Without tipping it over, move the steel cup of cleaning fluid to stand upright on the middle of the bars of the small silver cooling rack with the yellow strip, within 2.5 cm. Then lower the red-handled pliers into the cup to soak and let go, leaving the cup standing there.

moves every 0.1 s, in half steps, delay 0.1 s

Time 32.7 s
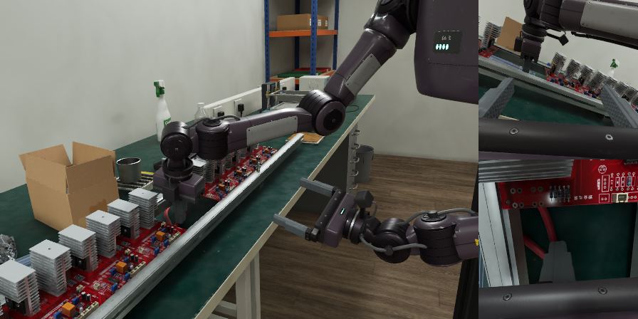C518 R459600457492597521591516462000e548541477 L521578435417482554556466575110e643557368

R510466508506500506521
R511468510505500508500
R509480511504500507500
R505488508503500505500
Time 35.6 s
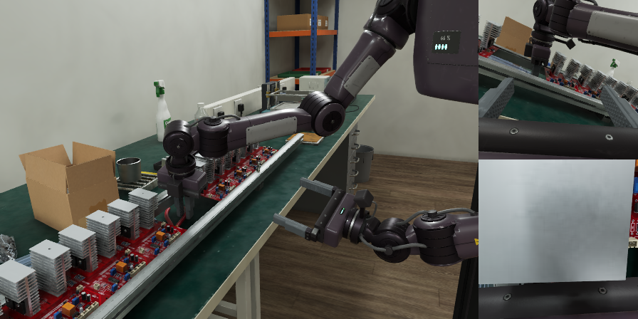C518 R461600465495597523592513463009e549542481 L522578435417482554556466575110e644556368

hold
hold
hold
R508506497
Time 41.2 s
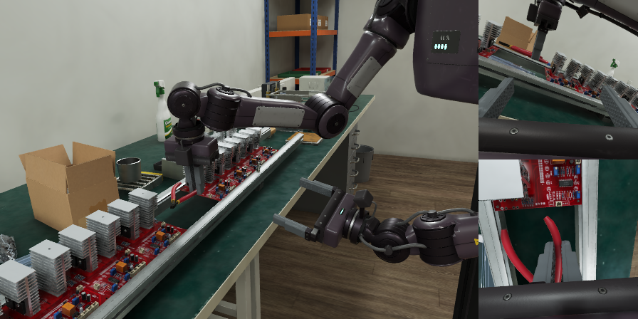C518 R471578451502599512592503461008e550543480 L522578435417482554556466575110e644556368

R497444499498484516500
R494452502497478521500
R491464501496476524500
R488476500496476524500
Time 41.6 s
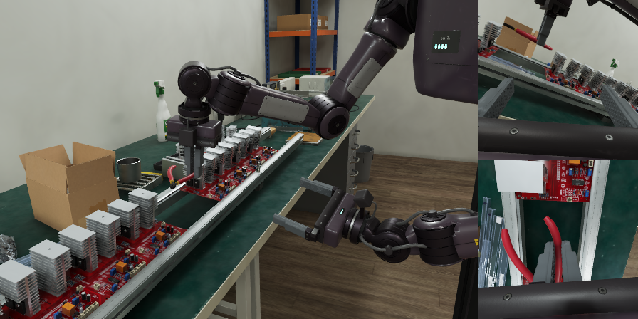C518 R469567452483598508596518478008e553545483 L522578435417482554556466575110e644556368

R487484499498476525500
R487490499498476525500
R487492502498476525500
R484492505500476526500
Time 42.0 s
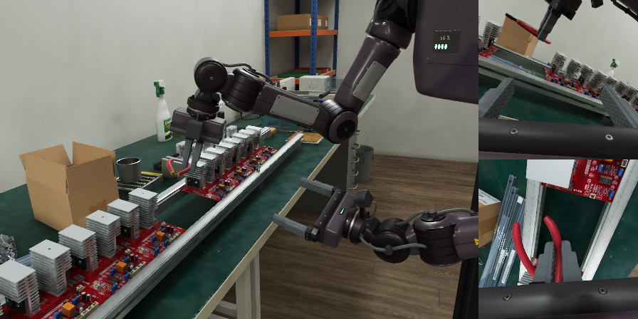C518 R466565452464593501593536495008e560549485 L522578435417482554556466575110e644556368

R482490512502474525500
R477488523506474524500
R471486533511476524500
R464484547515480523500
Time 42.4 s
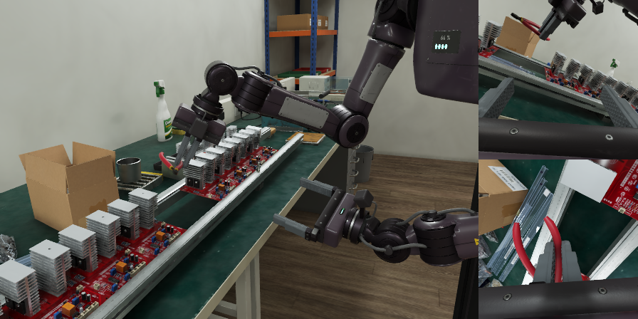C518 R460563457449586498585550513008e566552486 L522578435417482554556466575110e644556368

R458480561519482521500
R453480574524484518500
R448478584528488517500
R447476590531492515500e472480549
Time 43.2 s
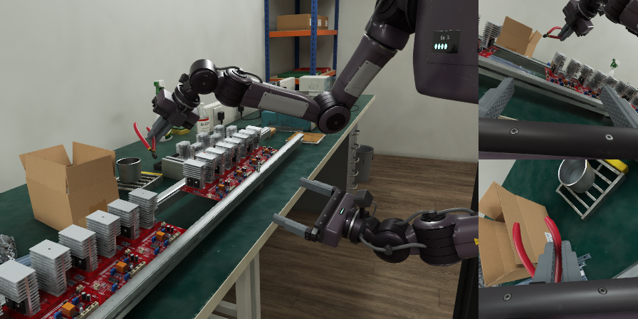C518 R437555493431569523569553548008e557544506 L521578435417482554556466575110e644556368

R446482593533500510500
R446484593532500512500e471458543
R447490590532500512500e474460534
R445496588533498514500e471460526
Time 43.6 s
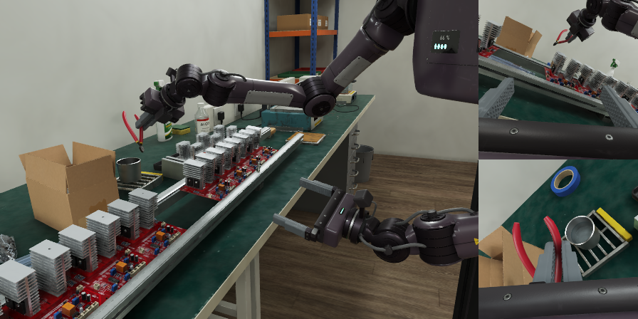C518 R422552517425553540565544562008e551534516 L522578435417482554556466575110e644556368

R446500586531498515500e471464514
R453506571526498514500
R462508556522498512500
R475508538517498511500
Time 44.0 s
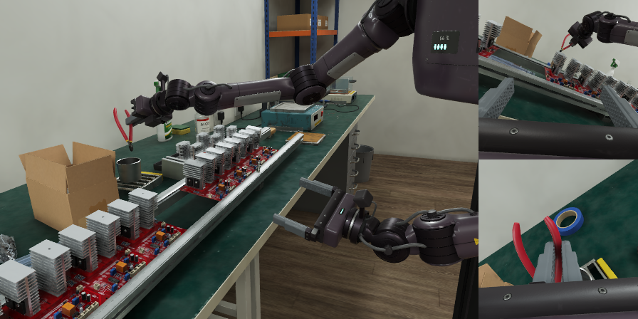C518 R412554531421538548560537571008e545527518 L521578435417482554556466575110e644556368

R485506522510498508500
R492504510505498504500
R496500505502498503500
hold
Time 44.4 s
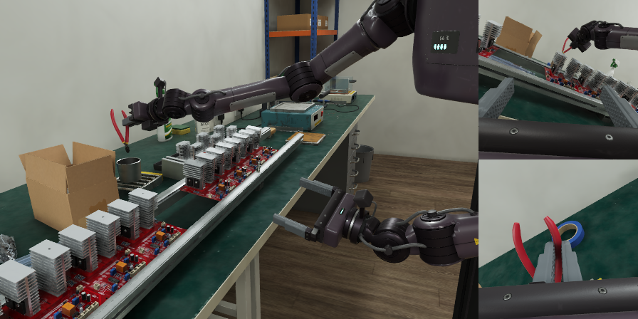C518 R409555535419532548558536573008e543526517 L522578435417482554556466575110e644556368

hold
hold
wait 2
R504496495
hold
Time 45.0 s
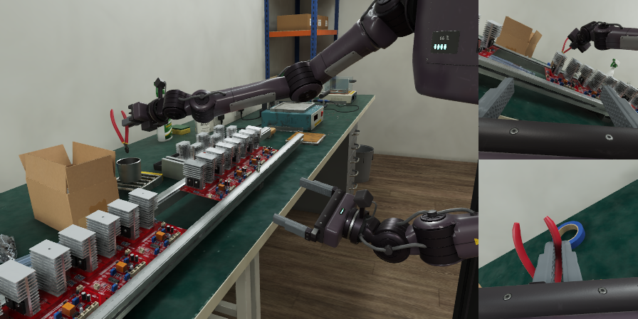C518 R409555535418532548557536573008e543526516 L522578435417482554556466575110e644556368

hold
hold
R502510499502500496500
R501524497502498492500
R496542493503494486500
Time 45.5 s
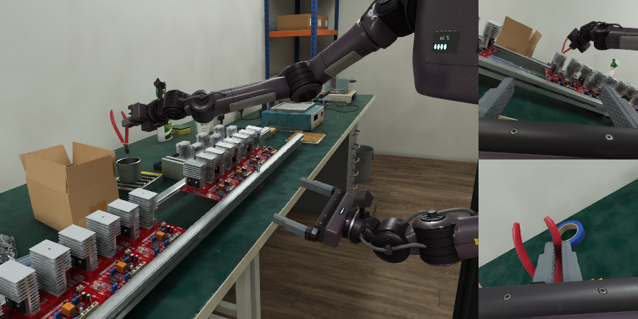C518 R408558535419534548558534574008e542526515 L522578435417482554556466575110e644556368

R496556493505492482500
R495554492507492481500
R497548492506492480500
R498534494503494483500
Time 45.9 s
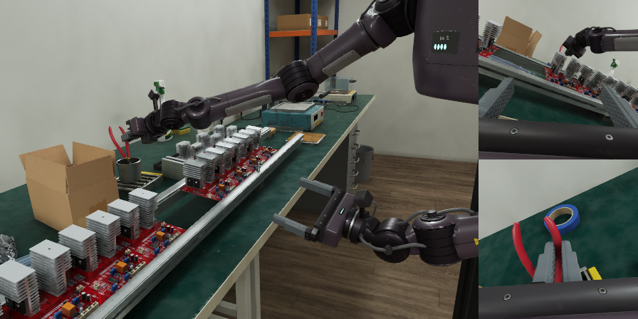C518 R407569533422543545558523578008e537524509 L521578435417482554556466575110e644556368

R502522496503496491500
R504512495501496494500
R503506498
hold
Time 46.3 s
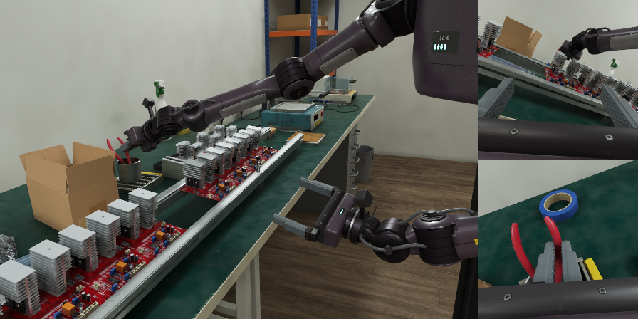C518 R406575533424548543557517581008e535522506 L522578435417482554556466575110e644556368

hold
R506496498502500499500
hold
R504498499500500500522
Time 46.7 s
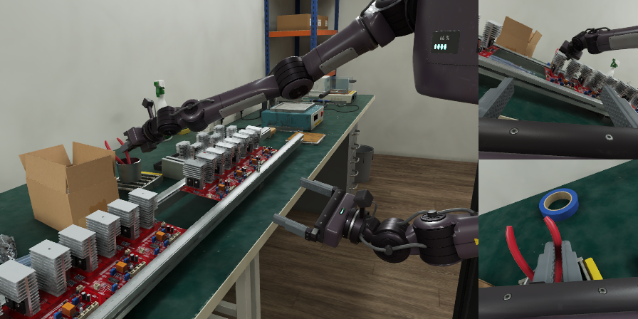C518 R406575533424548544557517581008e535522506 L522578435417482554556466575110e644556368

hold
hold
hold
hold
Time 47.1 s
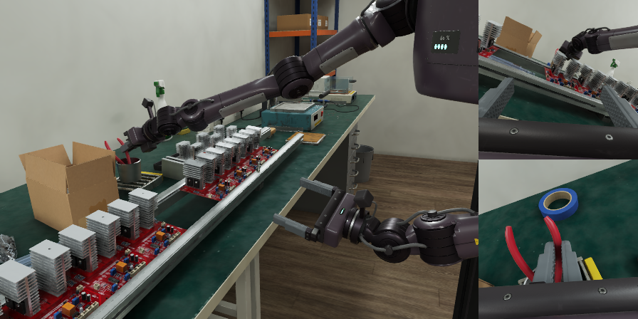C518 R406575533424548543557517581012e535522506 L522578435417482554556466575110e644556368

R503494498
hold
hold
hold
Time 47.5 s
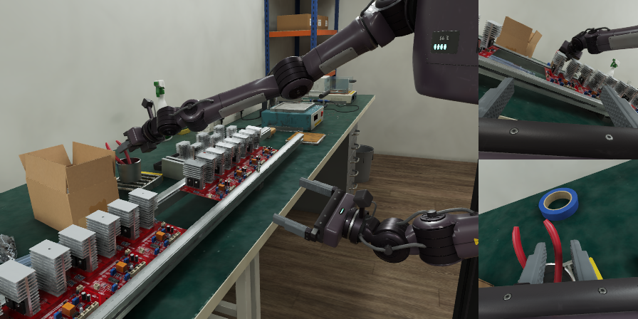C518 R406575533424548543557517581030e535522506 L522578435417482554556466575110e644556368

hold
hold
hold
R506496498
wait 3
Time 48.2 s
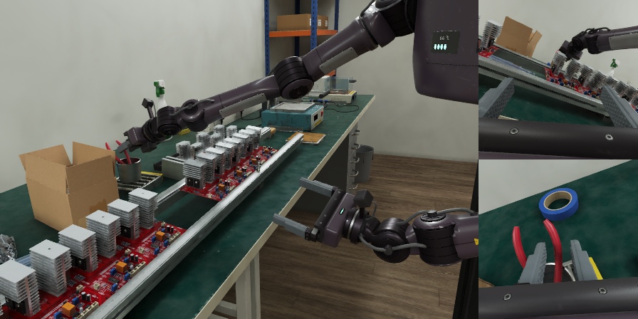C518 R406575533424548543557517581030e535522506 L522578435417482554556466575110e644556368

R514490496
R526482488
R543472479499500498500
R559464469499498498500
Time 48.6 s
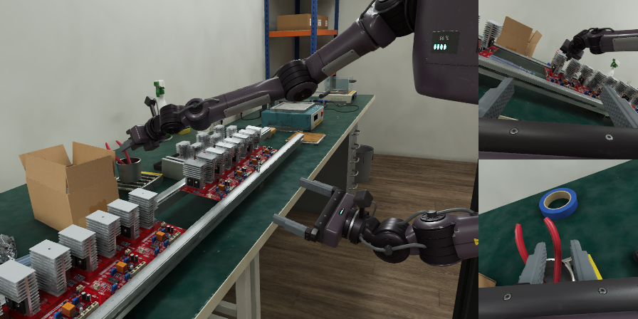C518 R413571529424549543557517581030e542526514 L522578435417482554556466575110e644556368

R573460462498496494500e561524556
R583462455496496491503
R591468453493494486500 L503498498502498499500
R596476454491490479505
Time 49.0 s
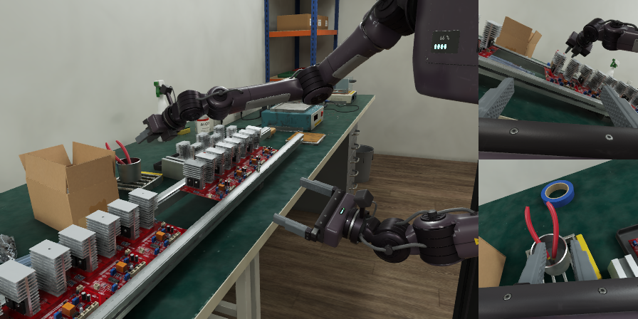C518 R429565521426555539555515582030e556531527 L522578435417482553556466576110e644556368

R599480457491488475500 L502498499500500500500
R600486456490488473500e554558469
R601488458491490472500
R602488459494490473504
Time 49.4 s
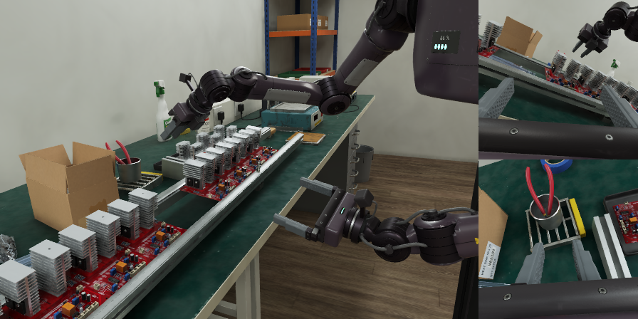C518 R453560511437573527549510587039e569542523 L522578435417483553556466576110e644556368

R602490459495490474500
R604496458498490475500
R594500460499492477500
R580504465499494479500
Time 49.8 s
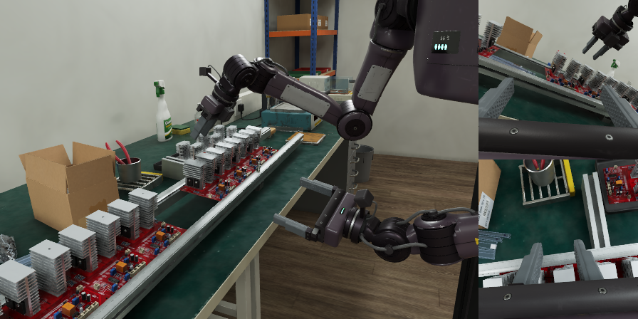C518 R475559503448583522544503590039e578554500 L522578435417482553556466576110e644556368

R559504473499494484500
R542504480500496488503e515506461
R526504485500498493500
R518502491499498496500
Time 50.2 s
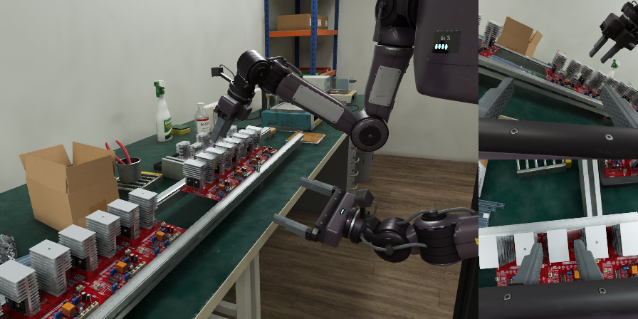C518 R483560499454586521542500591042e582556490 L522578435417482553556466576110e644556369

hold
hold
hold
hold
R503498498
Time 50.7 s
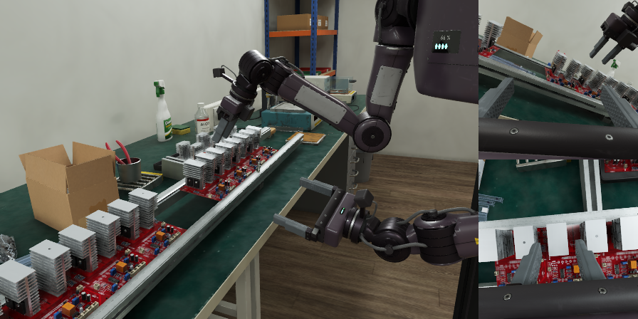C518 R483561499454587521542500591042e582556488 L522578435417483553556466576110e644556369

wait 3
R502498499
hold
R500498500
hold
hold
R502498499
hold
R502500499
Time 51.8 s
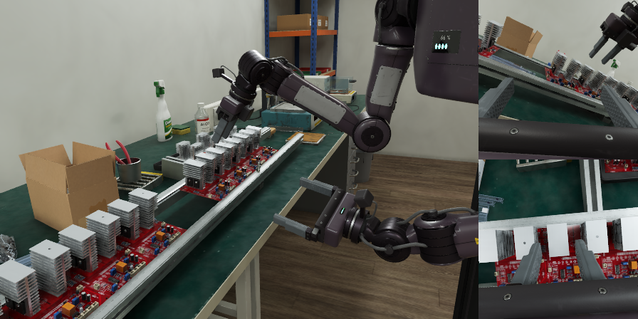C518 R483561499454587521542500591042e582556489 L522578435417483553556466576110e644556369

R502508499
R500520500
R497534502
R493546504
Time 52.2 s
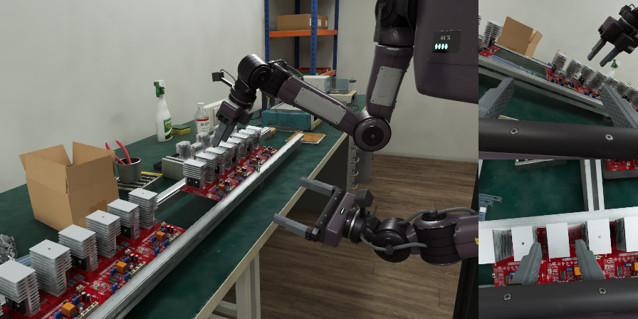C518 R482565499454587521542500591042e584556493 L522578435417483553556466576110e644556369

R493544504
R495532503
R498520501
R501512497
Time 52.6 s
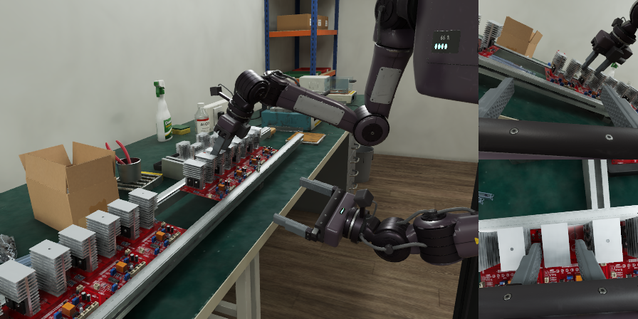C518 R480574500454587521542500591042e586555502 L522578435417483553556466576110e644556369

R502504499
R502500499
hold
R502498499502500499460
R502498499502500499460
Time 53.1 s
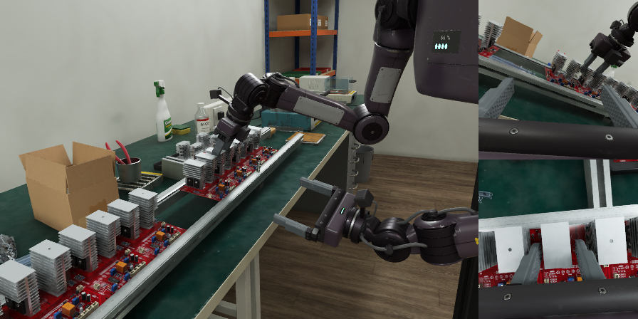C518 R480575500455587521542500591042e586555503 L522578435417483553556466576110e644556369

R502498499500500500460
hold
R503498498500500500466
hold
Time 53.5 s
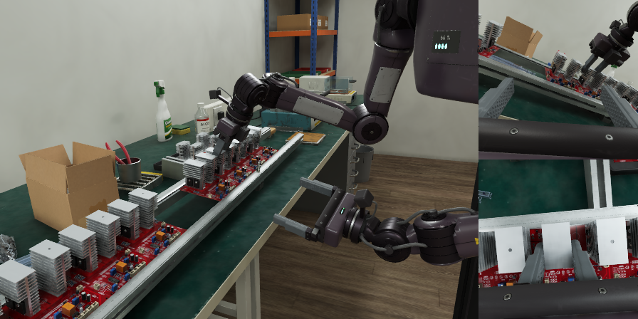C518 R480575500455587521541500591031e586555503 L522578435417483553556466576110e644556369

hold
R504498499500500500500
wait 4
R498498489
R493498478
R486498461
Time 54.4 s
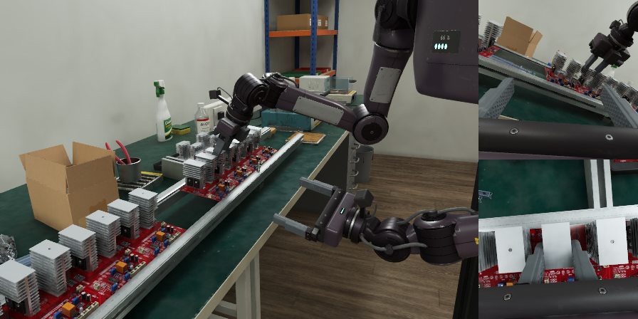C518 R479575498455587521541500591031e584554503 L522578435417483553556466576110e644556369

R480498448
R477498443
R477498443 L502500499
R477496446
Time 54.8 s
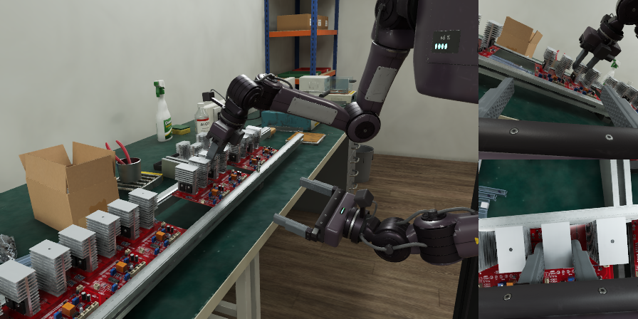C518 R474575487455587521541499591031e577553504 L522578435417483553556466576110e644556369

R478496448
R478496448 L502498499
R480496448
R482496450
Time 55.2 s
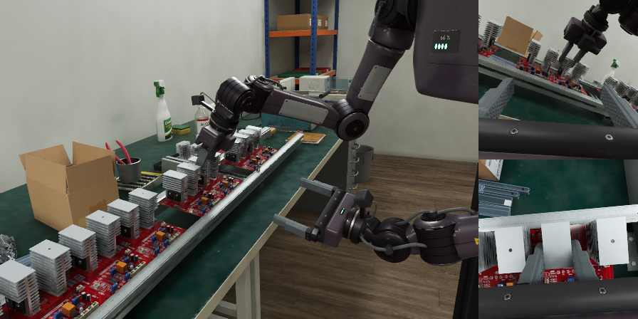C518 R470575477455587521542499591031e569550503 L522578435417483553556466576110e644556369

R481496453
R485496462
R490496473
R495496484
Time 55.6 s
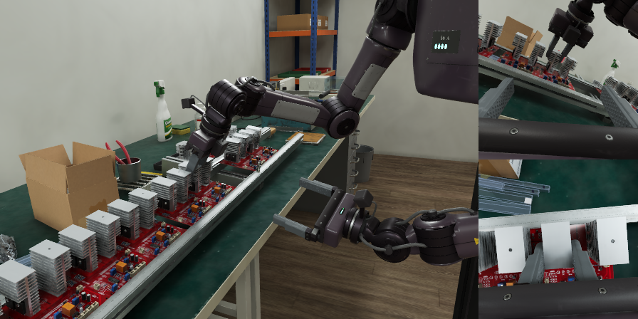C518 R466575468455587521542499591031e563548500 L521578435417483553556466576110e644556369

R498496489
hold
hold
hold
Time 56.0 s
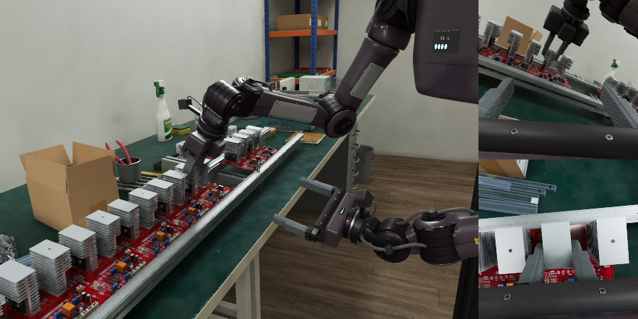C518 R465575466455587521541500591031e562548500 L522578435417483553556466576110e644556369

hold
hold
R504494499
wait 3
R504496499501500502511
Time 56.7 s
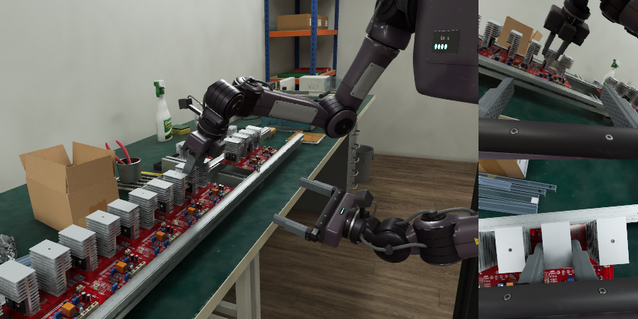C518 R465575466455587521541500591031e562548500 L522578435417483553556466576110e644556369

hold
hold
R502496499
hold
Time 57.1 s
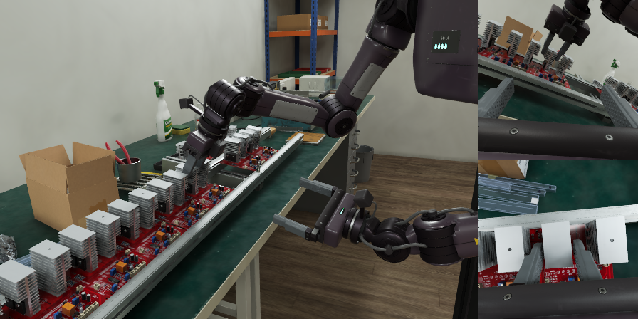C518 R465574466454586521541500591042e562548500 L522578435417483553556466576110e644556369

hold
R503494498
R506484498
R508468497
R513450494
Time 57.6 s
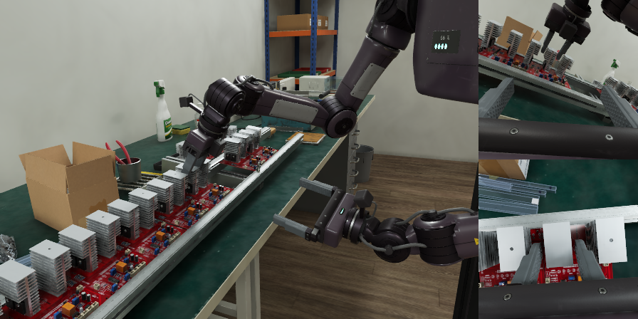C518 R466571466454586521541500591042e563549499 L522578435417483553556466576110e644556369

R521438489502496503500
R534436483503490508500
R542444480505488511500
R540458481506486513500
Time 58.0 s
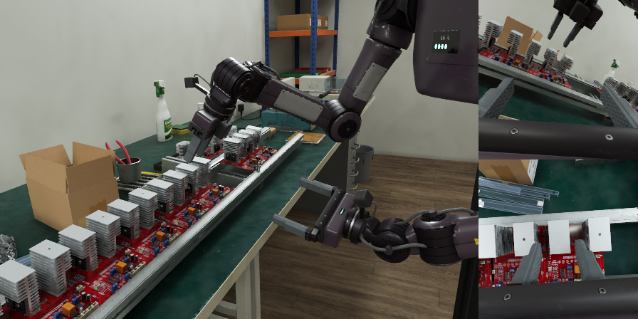C518 R472558462448583519536500593042e566551495 L522578435417482553556466576110e644556369

R531470485505488511500
R523480487503492508500
R515486490501496504500
R510492493501496502500 L502498499
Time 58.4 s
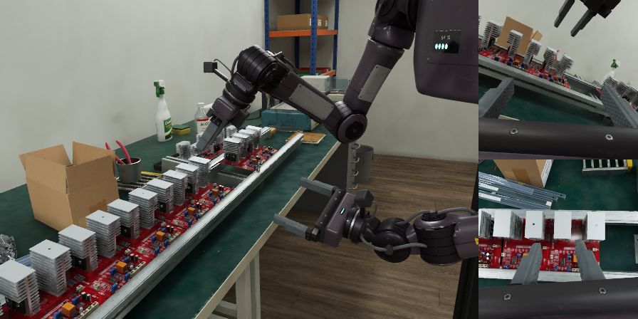C518 R477553460442580518529500596042e569552497 L522578435417483553556466576110e644556369

R506494498501498502500
R504496499
hold
hold
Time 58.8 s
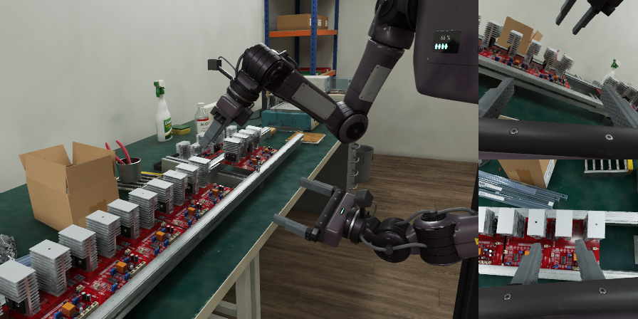C518 R478552460441579517528500596042e569552498 L522578435417483553556466576110e644556369

hold
hold
R502500499
hold
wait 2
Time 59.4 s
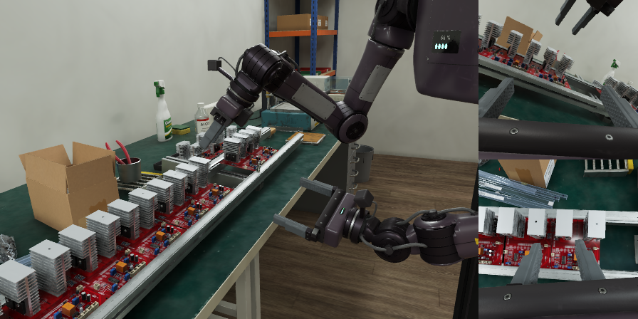C518 R478553459441579517528500596042e569552498 L522578435417483553556466576110e644556369

hold
hold
hold
hold
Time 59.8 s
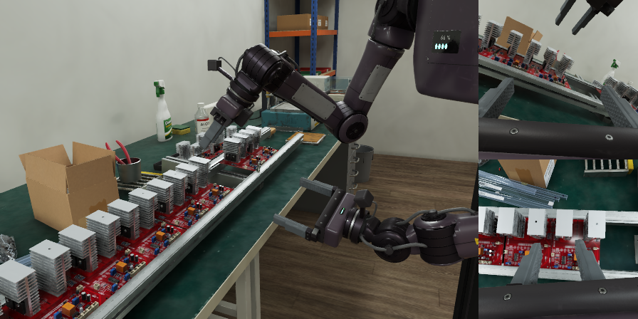C518 R478553459441579517528500596042e569552498 L522578435417483553556466576110e644556369

hold
hold
hold
hold
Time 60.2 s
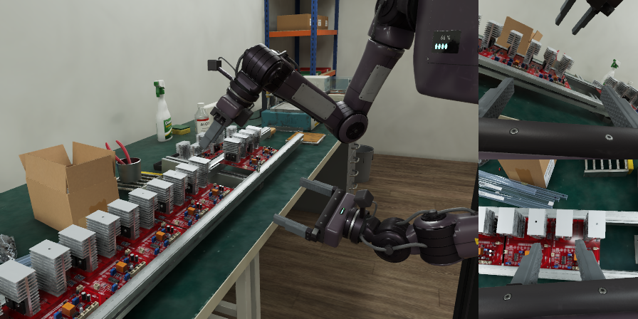C518 R478553459441579517528500596042e569552498 L522578435417483553556466576110e644556369

done
